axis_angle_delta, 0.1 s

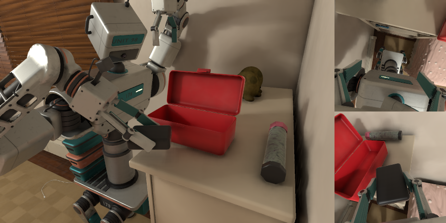R 521 -353 402, 70 33 -64, 41 -91 -2, 74. L 336 71 572, 0 0 -100, 0 -100 0, 144. Camera 776 -700 635, -47 80 -38, 87 49 -5

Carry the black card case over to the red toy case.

right position: 1.7 0.6 -2.7; rotation: -0.32 -0.10 -0.94 3.4; gripper: 6.4
left position: -0.1 0.0 0.0
